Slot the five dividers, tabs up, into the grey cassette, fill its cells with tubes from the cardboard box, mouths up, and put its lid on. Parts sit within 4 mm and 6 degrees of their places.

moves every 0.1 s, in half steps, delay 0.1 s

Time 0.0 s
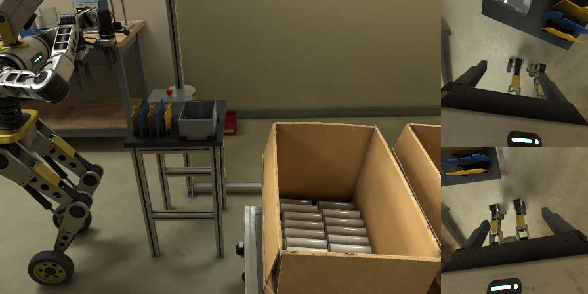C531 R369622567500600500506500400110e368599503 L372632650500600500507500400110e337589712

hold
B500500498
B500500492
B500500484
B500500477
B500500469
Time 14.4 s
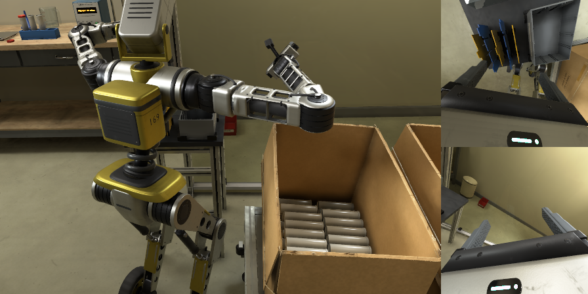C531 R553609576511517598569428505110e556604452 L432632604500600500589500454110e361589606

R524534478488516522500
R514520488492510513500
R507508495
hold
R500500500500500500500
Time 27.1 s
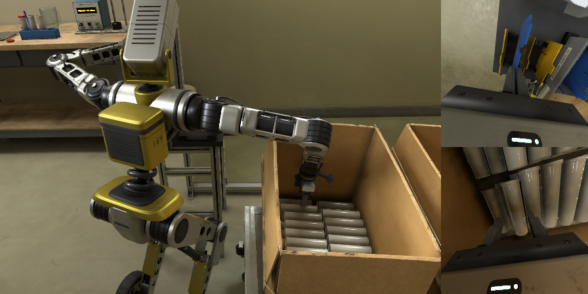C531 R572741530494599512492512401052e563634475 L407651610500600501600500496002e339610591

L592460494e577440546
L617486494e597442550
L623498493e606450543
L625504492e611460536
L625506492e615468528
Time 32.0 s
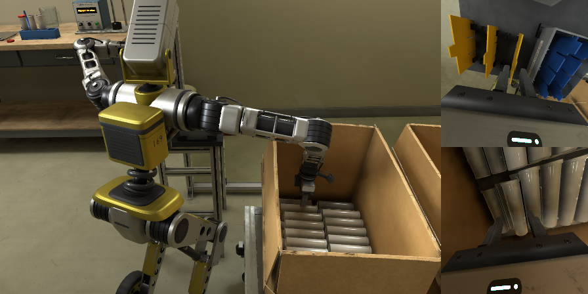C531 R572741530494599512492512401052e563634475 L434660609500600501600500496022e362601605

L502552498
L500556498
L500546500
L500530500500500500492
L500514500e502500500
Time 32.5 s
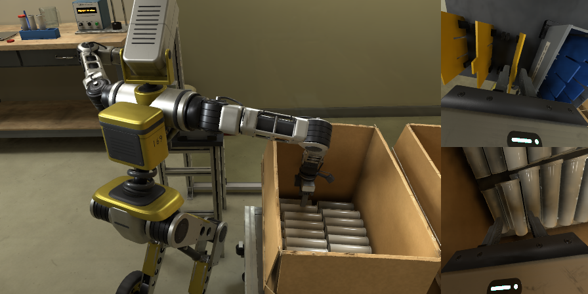C531 R572741530494599512492512401052e563634475 L434673608500600501600500496022e363606607

Le500498500
L500500500
L500500500500500500486
hold
L500496500
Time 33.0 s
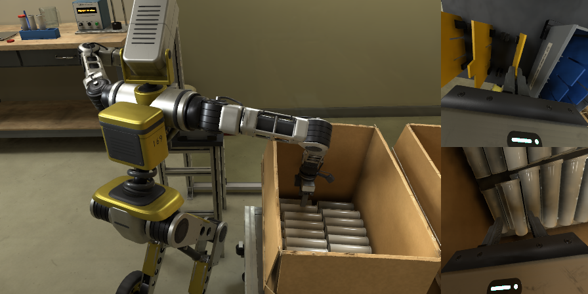C531 R572741530494599512492512401052e563634475 L434675608500600501600500496002e364606607

L500478500
L500454500
L500424500e494466487
L500402500
L500388500
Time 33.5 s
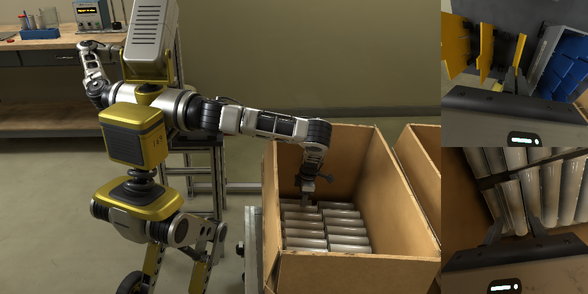C531 R572741530494599512492512401052e563634475 L434665608500600501600500496002e363602605

L504390501498504500500
L519416505498524500500
L535448510500546502500
L547478512502560502500e549482511
L552496513500568500500e552492513
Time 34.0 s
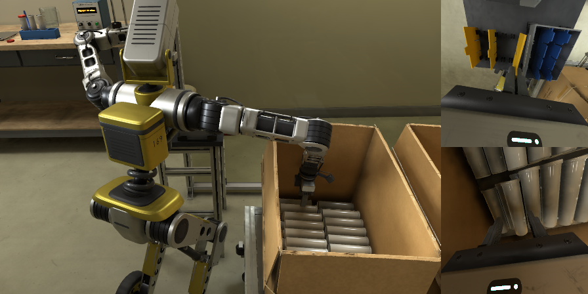C531 R572741530494599512492512401052e563634475 L438640609500600500597500478002e367593604

L556500516500570498500e552500515
L556502518500572498500
L554502516500572500500
L554502516502572500500
L554500514502572498500
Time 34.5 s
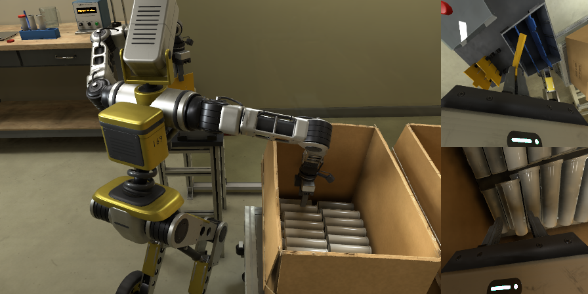C531 R572741530494599512492512401052e563634475 L453639614500600499562500422002e382593608

L552500513500570500500e552502503
L548500515500564500500
L543504512500554500500
L527518507500536498500
L513530504500520498500
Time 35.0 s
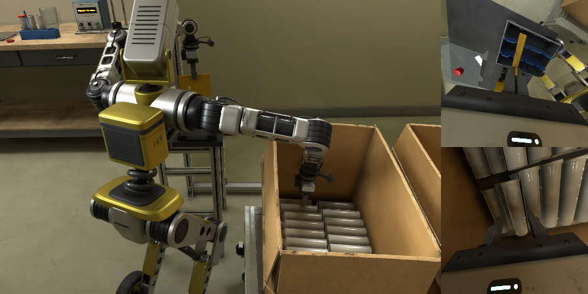C531 R572741530494599512492512401052e563634475 L467640618500600499504499400002e396595610

L506528503
L502518500
L500508500502500500500
hold
hold
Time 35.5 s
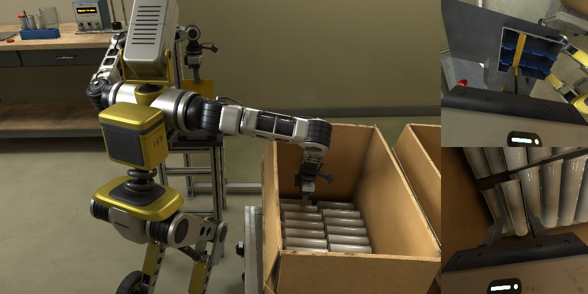C531 R572741530494599512492512401052e563634475 L469646618500600500495500400002e397599611

hold
hold
L498510500498500498500
L498522502
L498528502
L500532500
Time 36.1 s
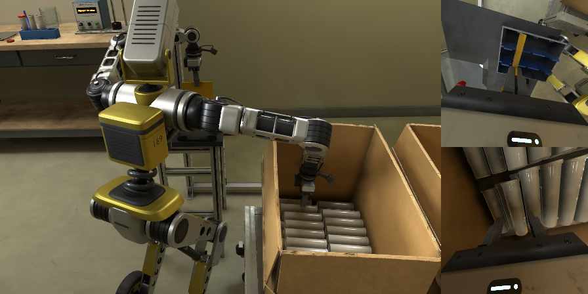C531 R572741530494599512492512401052e563634475 L469649619501600499495499400002e396600611

L500538500
L500546500e497514504
L500554500
L500560500
L500562500
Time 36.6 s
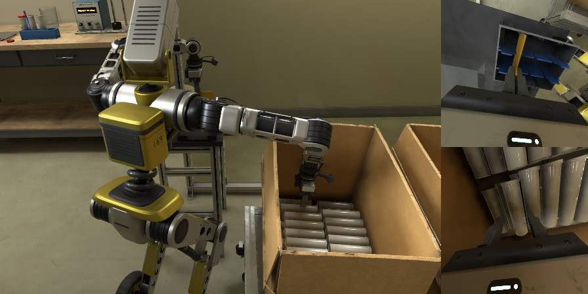C531 R572741530494599512492512401052e563634475 L469661619501600500495500400002e396605613

L500558500
L500544500
L500526500
L500512500
L500504500500500500520
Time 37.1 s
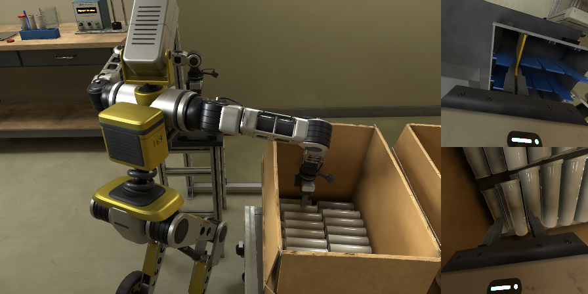C531 R572741530494599512492512401052e563634475 L469673619501600500495500400002e396612614

hold
hold
hold
L500496500
L500476500
L498452500500498500500e497472495
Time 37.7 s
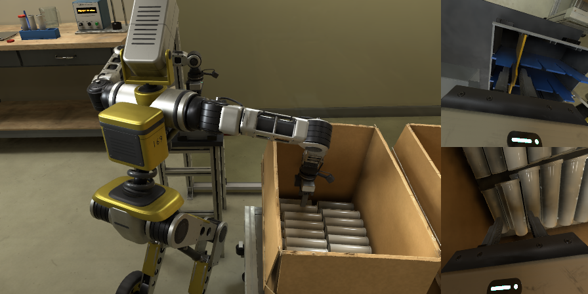C531 R572741530494599512492512401052e563634475 L469673619501600500495500400022e396612614

L488432498500490500500e487462494
L474428495500478500500e473464493
L449454491500458500500e450474493
L427486489500438500500e428488493
L417502487498428500500e419494490
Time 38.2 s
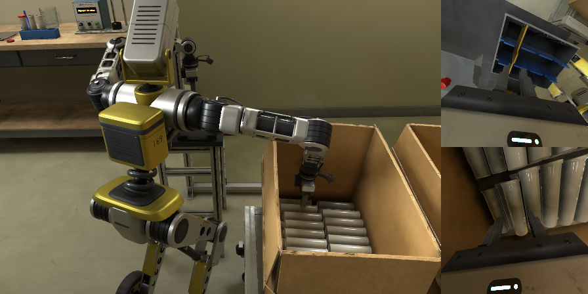C531 R572741530493599512492512401052e563634475 L462658617502600500514500401022e389603612

L415504487498426502500
L413504487498426502500
L413504487500426502500
L415502487500428502500
L417502485498428502500
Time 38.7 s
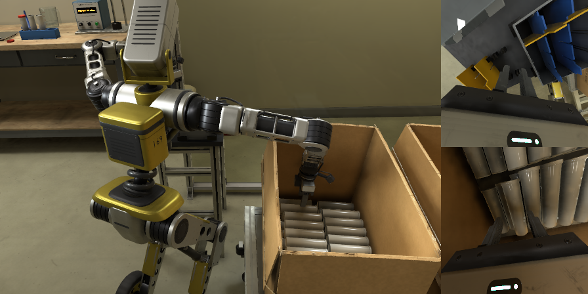C531 R572741530494599512492512401052e563634475 L439659614501600501575500434022e366604607

L423504486498432502500
L433502490500442500500
L448500493500456500500e453508469
L463502493500468502500
L478502496500482502500
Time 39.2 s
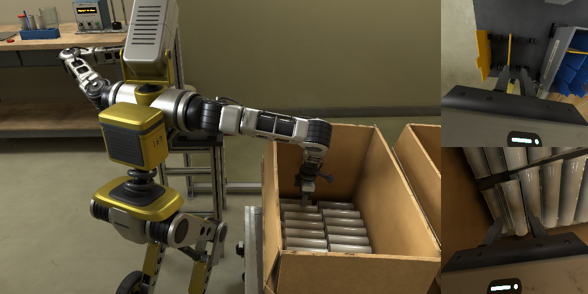C531 R572740530494599512492512401052e563634475 L418660610501600501599499489022e346608597

L488500500500490500500
L496500499500496500500
L500500500
hold
hold
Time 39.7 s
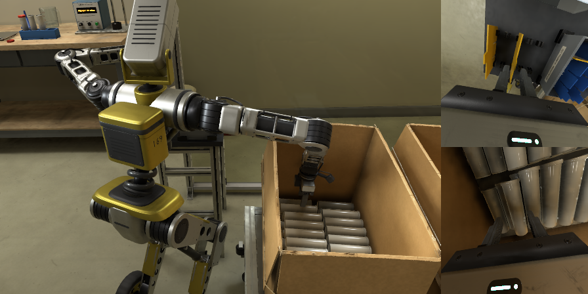C531 R572741530494599512492512401052e563634475 L416660610500600501600500496022e345609596

hold
L502520498
L502540498
L502552498
L502554498
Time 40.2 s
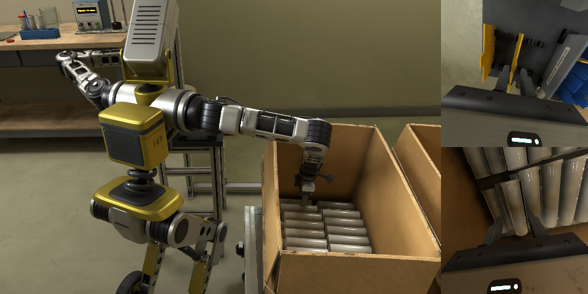C531 R572741530494599512492512401052e563634475 L416667609500600501600500495022e345611597

L500546500
L498530500500500500492
L500516500
L500504500500500500486
L500500500
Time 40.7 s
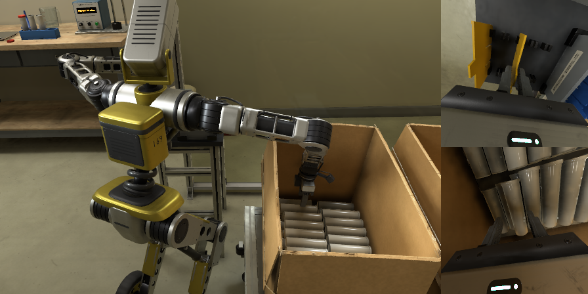C531 R572741530494599512492512401052e563634475 L416675609500600500600500495002e345614597

L500496500
L500478500
L500454500
L500424500
L500402500e501464494
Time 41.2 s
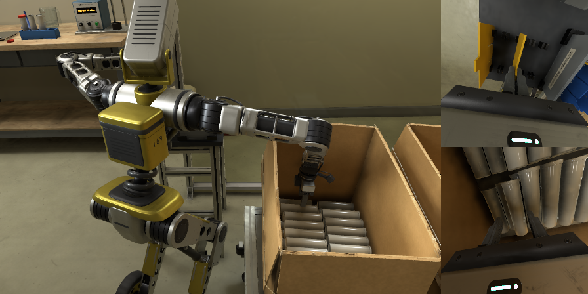C531 R572741530494599512492512401052e563634475 L416665609500600501600500495002e345611597

L500388500
L504388499500504500500
L527416499500524500500
L553448497500546502500
L572478496500560502500
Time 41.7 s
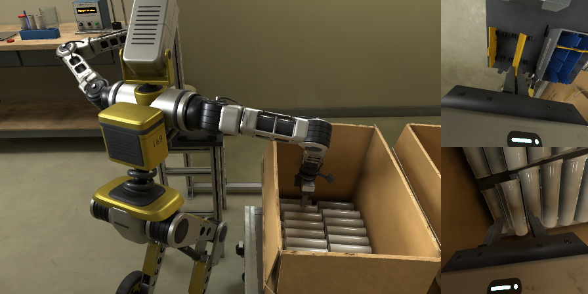C531 R572741530494599512492512401052e563634475 L422640609500600500597500477002e352600599

L580496496500568500500
L582500496500570500500e572478527
L582500496500570500500e573480523
L580500494500572498500e575490521
L580502496500572498500e576496519
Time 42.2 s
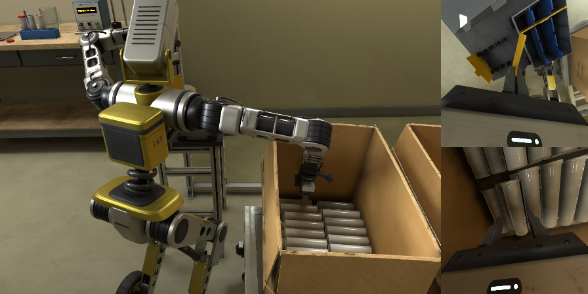C531 R572741530494599512492512401052e563634475 L445639608500600500562500421002e373595607

L582502496500570498500e579496514
L580500496500570500500
L572500494500564500500
L562504497500554498500
L541518499500536498500
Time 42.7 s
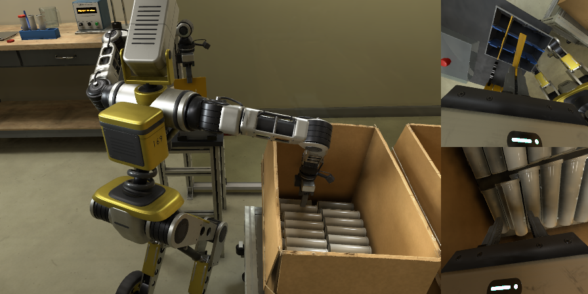C531 R572741530494599512492512401052e563634475 L464639607500600499509499400002e391595610

L521532498500520500500
L508528499
L502516500
L500506500
hold
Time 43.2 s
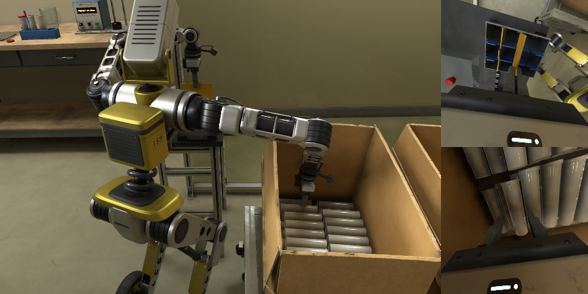C531 R572741530494599512492512401052e563634475 L468645607500600499495499400002e397599611

hold
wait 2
L500512500500500498500
L500524500
L498530502500502498500
L500532500
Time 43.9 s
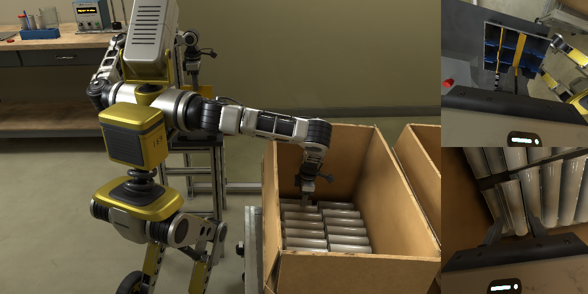C531 R572741530494599512492512401052e563634475 L468650607501600500495500400002e396601612

L500538500e497512504
L500544500e499512504
L500554500e499522506
L500562500e501526506
L500562500
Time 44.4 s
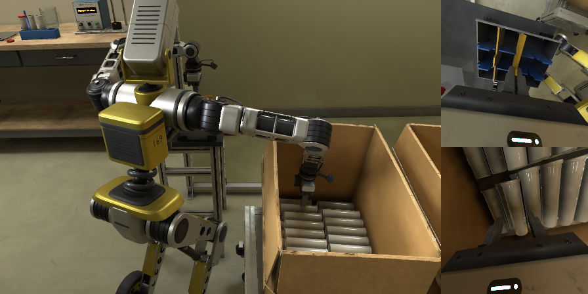C531 R572741530494599512492512401052e563634475 L468663607501600500495500400002e395606613

L500558500
L500544500
L500526500
L498512500
L500504500500500500520
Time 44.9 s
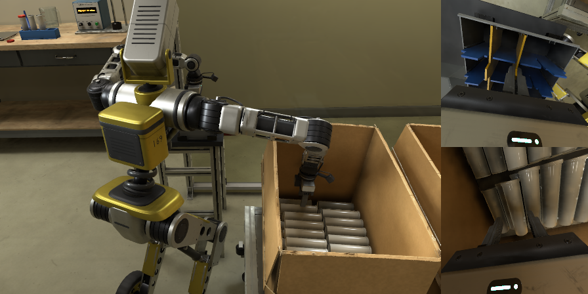C531 R572741530494599512492512401052e563634475 L468673607501600500495500400002e396611614

hold
hold
hold
L500496500
L500476500
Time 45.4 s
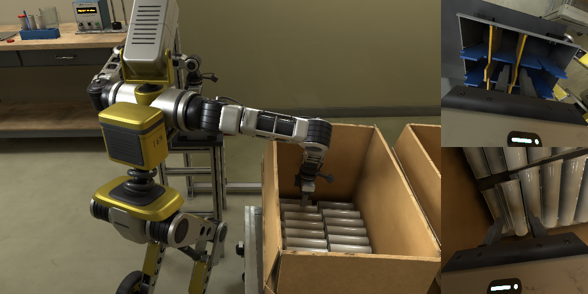C531 R572741530494599512492512401052e563634475 L468674607501600500495500400022e396611614

L498452500502498500500
L486432501502490500500
L465428502500478500500
L432454504498456500500e430474492
L401488507498438502500e402488489
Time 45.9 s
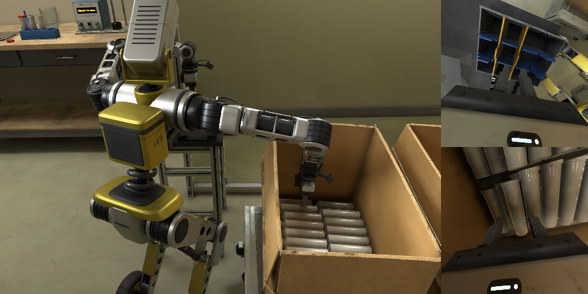C531 R572741530494599512492512401052e563634475 L463659607502600501508501400022e392605613

L389502509498428502500e391502483
L387504506500426500500e385510474
L385504506500426502500e389514464
L385504506498426502500
L387504506498426502500
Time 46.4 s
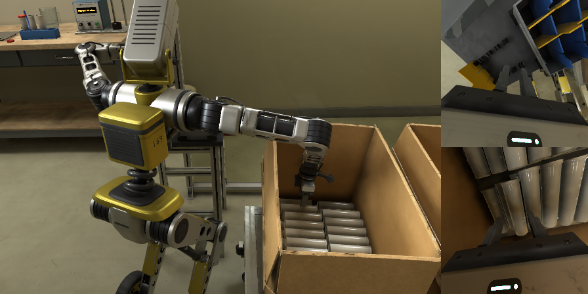C531 R572741530493599512492512401052e563634475 L432659609501600501569500428022e362606606

L387504508500428502500
L395504508500434502500
L408504506500442502500
L430502504500454502500
L451500503500468500500
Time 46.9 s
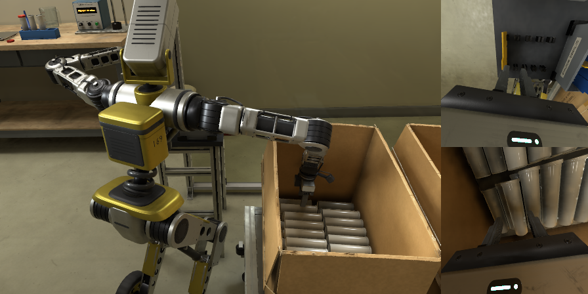C531 R572741530494599512492512401052e563634475 L402660610501600501599500486022e335617587

L471500503500480500500
L486500501500490502500
L494500501
hold
hold
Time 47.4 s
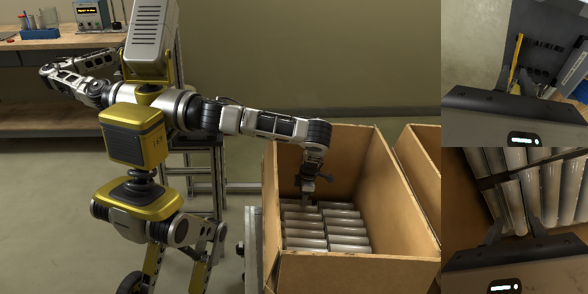C531 R572741530494599512492512401052e563634475 L398660610500600501600500495022e332619584

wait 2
L502520498
L502542498
L500554498
L500554498
L500544500
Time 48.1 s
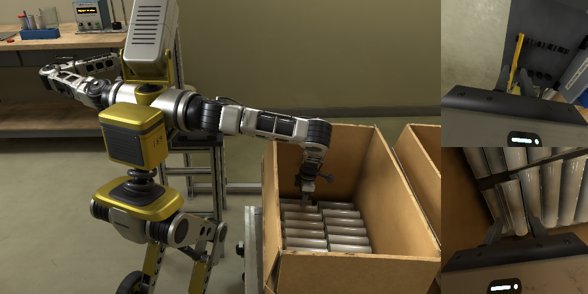C531 R572741530494599512492512401052e563634475 L398667610500600500600500495022e332620583

L500530500500500498492
L500516500
L500504500500500500500
L500500500
L500500500500500500486
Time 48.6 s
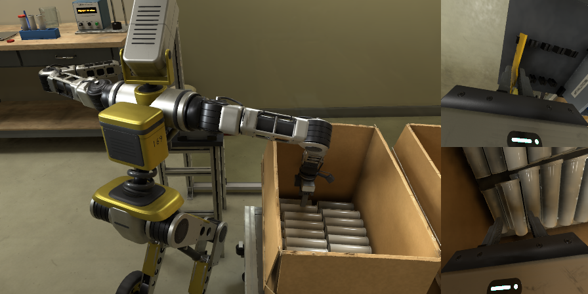C531 R572741530494599512492512401052e563634475 L398675610500600500600500495014e331621583

L500500500
L500496500
L500478500
L500454500
L500424502
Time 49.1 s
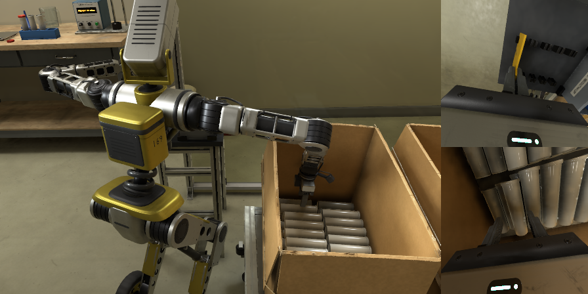C531 R572741530494599512492512401052e563634475 L398671610500600500600500495002e331620583

L500402500
L500388500
L506388499500502502500e522458522
L536416492500522502500
L570448484500546500500
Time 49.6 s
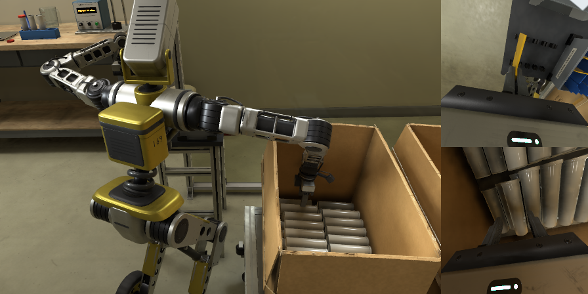C531 R572741530494599512492512401052e563634475 L399646610500600501600500494002e334614586

L593478478498560500500
L606494476500568500500
L610500477500570500500
L610502475500572498500e594462543
L610502475500572498500
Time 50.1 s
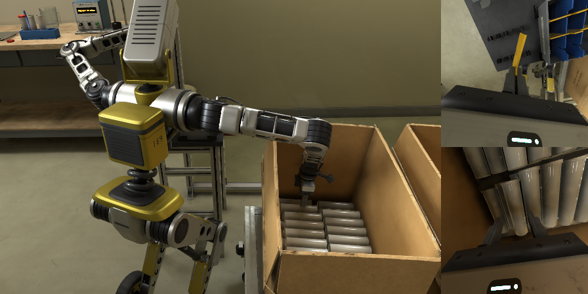C531 R572741530494599512492512401052e563634475 L424639605499600500581501442002e354602601

L610500477500572498500
L610502477498572498500
L608502476500570498500
L597500479500562500500e600490508
L584502482500554500500e585492501
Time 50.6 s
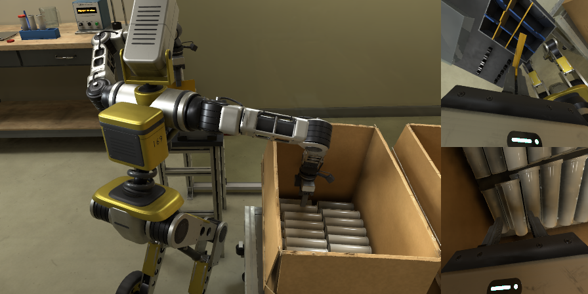C531 R572741530494599512492512401052e563634475 L457639597500600500520500402002e389595610

L557518488500536498500
L529532495500520498500
L510528500
L502518500
hold
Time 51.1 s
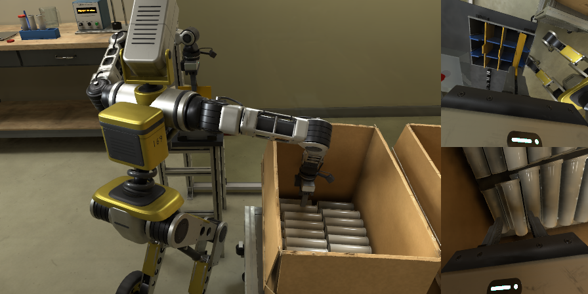C531 R572741530494599512492512401052e563634475 L468645595500600499495499400002e397598610

hold
L500500500
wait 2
R495516505 L498512500500500498500
R488532510 L498522500
R486538510 L500530502
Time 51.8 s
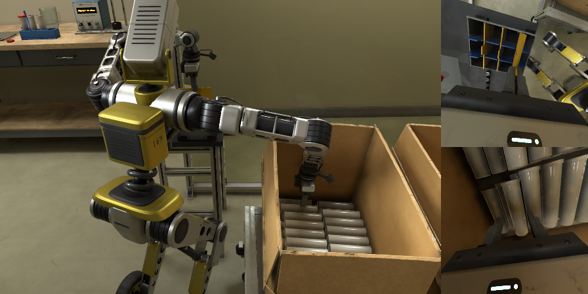C531 R572742531494599512492512401052e564635476 L467646595501600500495500400002e397599611

R490536510 L500532500
R494530509 L500538500
R498524510 L500546500
R499524506 L500554500
R497524504 L500560500e503522505
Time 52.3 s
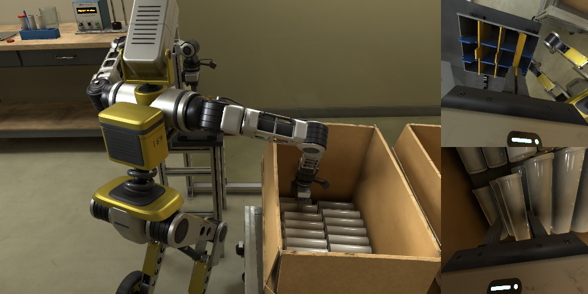C531 R569752534494599512492512401052e563641483 L467658595501600500496500400002e397605613

R499520504 L500560500
R499514504 L500558500
R500508502 L500544500
R500502500500500500476 L500526500
R501500496 L500512500
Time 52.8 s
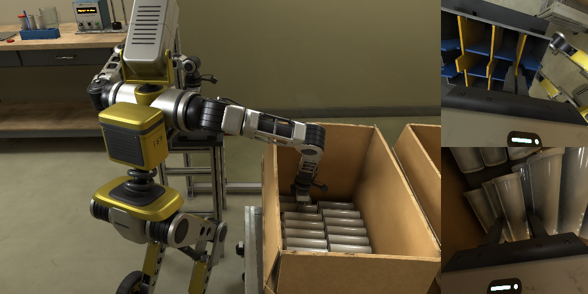C531 R569756535494599512492512401052e563644485 L467672595501600500496500400002e397611614

R499500496 L500504500500500500520
hold
hold
hold
R502496498 L500494500
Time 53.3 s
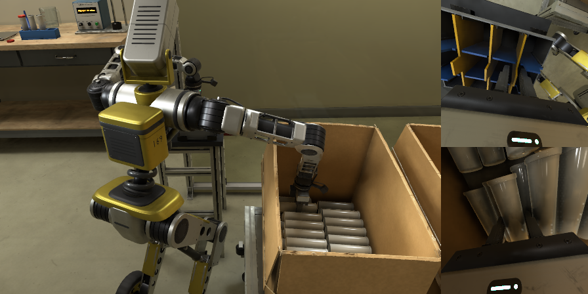C531 R569756534493599512492512401042e563644485 L467674595501600500496500400022e398611614

R503478496 L500476500
R503454494 L502454498
R506424491 L512430492494498497505
R506400487 L528416479487494496508e516464491
R507388481502494500500 L559428456470488495500e540478491
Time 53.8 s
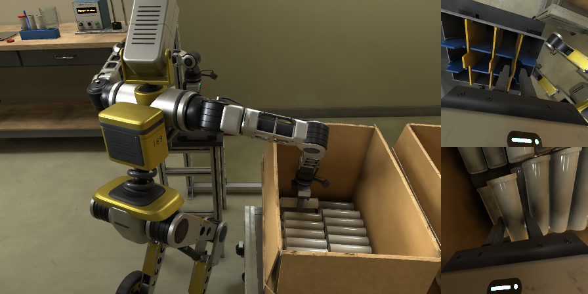C531 R570746533494599512492512401042e563637479 L469664594502600498496498400027e397608613

R509386473502486498500 L588448436457480490507
R511388461507470495500 L602460429451478489500
R513392449510452492500 L602458427449476489506
R514396442512444488500e448470403 L605456425449476487500e564526485
R513398439512440488500e439478408 L604456427449476487507e564524481
